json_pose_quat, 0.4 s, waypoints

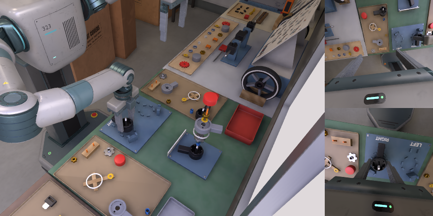R 499 -69 862, -1 0 -100, 0 100 0, 57. L 499 257 1134, 0 0 -100, 0 -100 0, 128. Base. Camera 941 -518 1642, -35 58 -74, 83 55 4
{"right": {"position": [0.499, -0.069, 0.862], "rotation": [0.003, -0.001, -1.000, 0.002], "gripper": 0.057}, "left": {"position": [0.499, 0.257, 1.134], "rotation": [0.001, 1.000, 0.001, -0.001], "gripper": 0.128}, "base": [0.000, 0.000, 0.000]}

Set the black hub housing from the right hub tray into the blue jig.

{"right": {"position": [0.498, -0.068, 0.853], "rotation": [0.004, -0.004, -1.000, 0.002], "gripper": 0.047}, "left": {"position": [0.498, 0.257, 1.134]}}
